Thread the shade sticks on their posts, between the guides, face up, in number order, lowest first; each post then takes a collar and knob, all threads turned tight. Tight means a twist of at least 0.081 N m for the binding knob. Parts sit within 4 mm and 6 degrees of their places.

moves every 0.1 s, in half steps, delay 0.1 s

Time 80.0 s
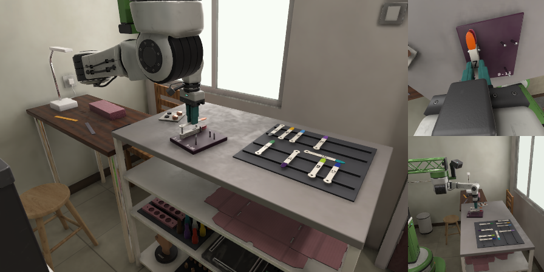C526 R490602491500600500565500424015e415539456

R500510498
R500512500
R500512500
R500510500
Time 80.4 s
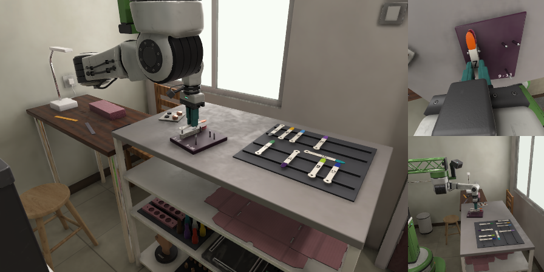C526 R490604491500600500565500424015e416540455

R500510500
R500512500
R500512500
R500510500
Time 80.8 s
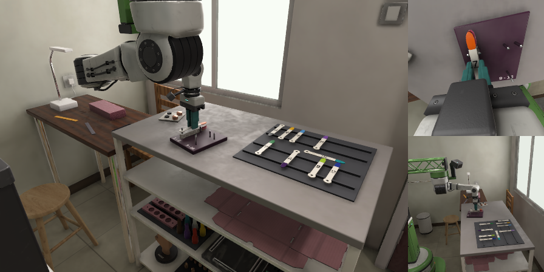C526 R490607491500600500565500424015e416542455

R500510500
R500510500
hold
hold
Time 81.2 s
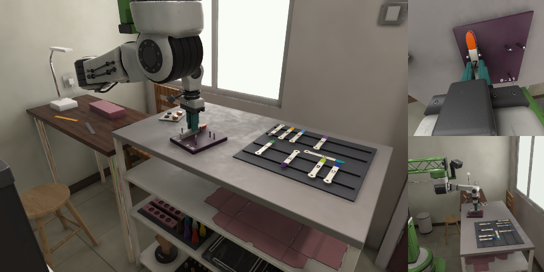C526 R490609491500600500565500424015e416543455

R500500498500500500510
R500498498500500500509
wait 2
R500500500
hold
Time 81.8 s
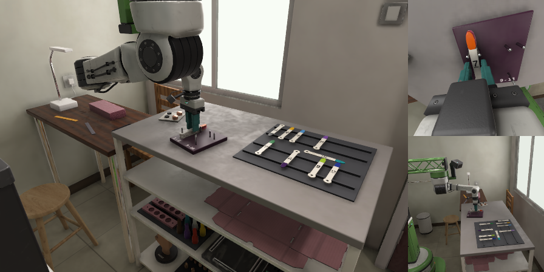C526 R490609491500600500565500424025e416543455

hold
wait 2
R500484500
R504466500
R518452501e507468520
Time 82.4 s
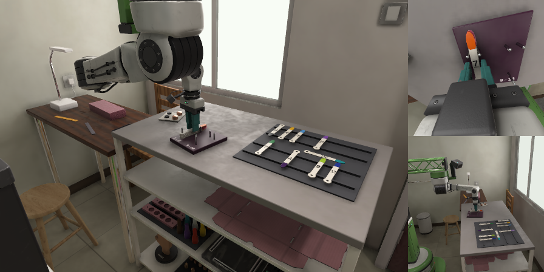C526 R490608491500600500565500424024e416543455

R540448499500498500500e522470534
R572460499500496500500e548486553
R600480497500494500500e573500567
R614494498500494500500
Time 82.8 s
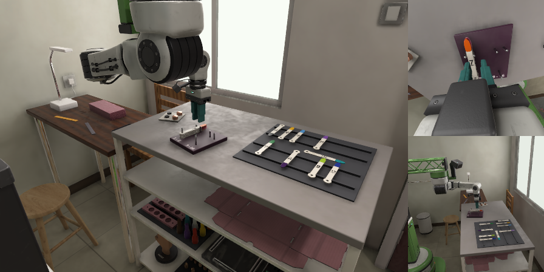C526 R498598491500600500566500425024e421538462

R614498498500494500500
R614498498500494500500
R616500498500494498500
R616500498500494498500e603502545
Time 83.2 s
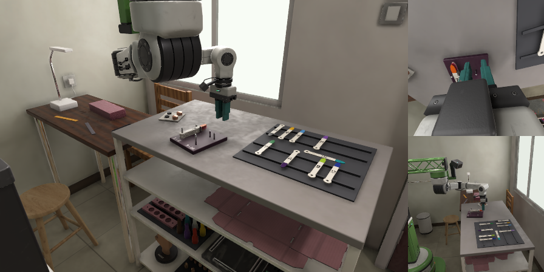C526 R522597490499600500570500428024e441540476

R614500498502494500500e607498539
R614498498502494500500e611494532
R614500498500494500500
R614498498500494498500
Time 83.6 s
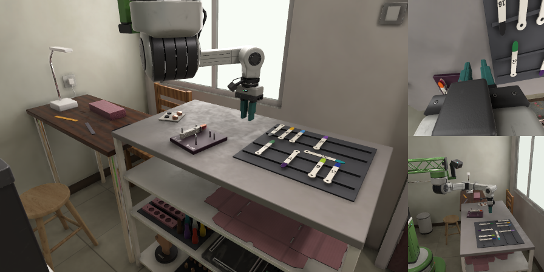C526 R547598489499600500573500431024e465540484

R614500498500494498500
R612508498502494498500
R606518498502494500500e606498495
R582532498
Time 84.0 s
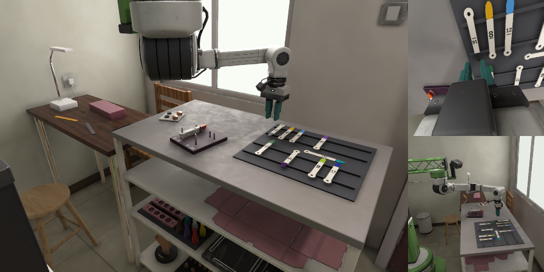C526 R571598489500600500576500435024e489540486

R552542500
R524544500500498498500
R508532501
R500520502
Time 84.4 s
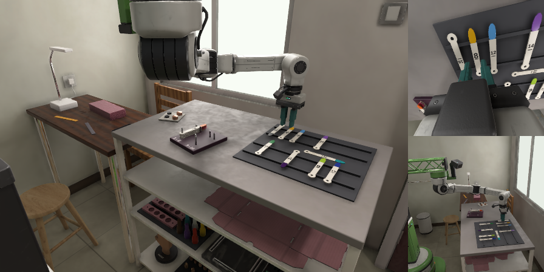C526 R584606488500600500577500436024e502543484

R500510500
R500504500
hold
hold
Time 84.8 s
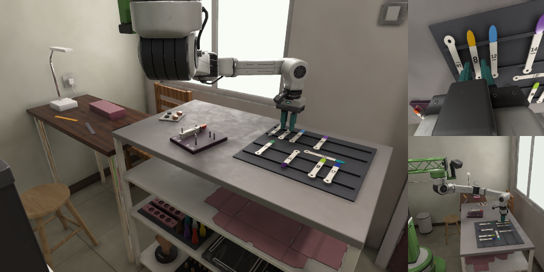C526 R584609488500600500577500437024e502545483

R500512500
R500524500
R500524498
R500516498
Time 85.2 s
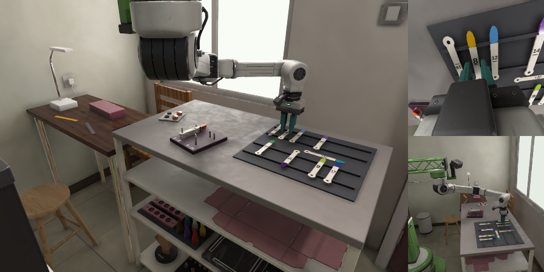C526 R584612489500600500577500437024e502546483

R500508500
hold
hold
R500498498500500500487
hold
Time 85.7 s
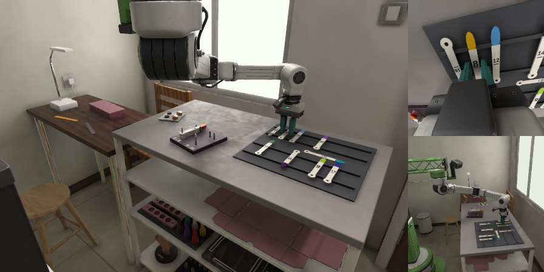C526 R584614489500600500577500437024e502548482

hold
R500500500
hold
hold
R500498500
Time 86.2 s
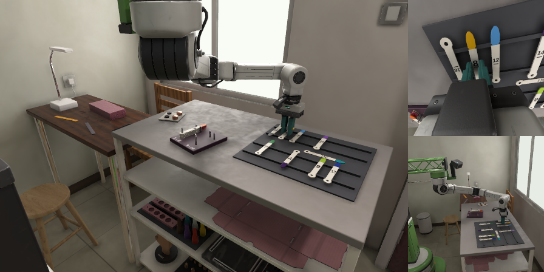C526 R584614488500600500577500437015e502548482

R500484500500500500495
R498468500500500500504e496478506
R488446501e485468511
R472434500e469466514
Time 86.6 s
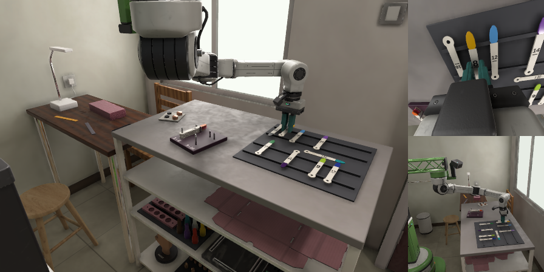C526 R584609489500600500577500437015e502546483

R442438500500504500500
R412454502
R396474501500506500500
R390490500498506502500e394496500
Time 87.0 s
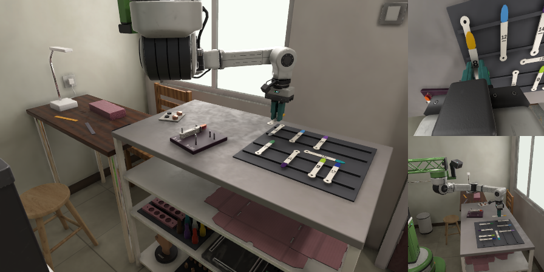C526 R570598489501600500576500435015e490540486

R388498500498506502500e391500492
R388500502500506500500e389502484
R388502502500506500500e390498478
R388500502498506502500
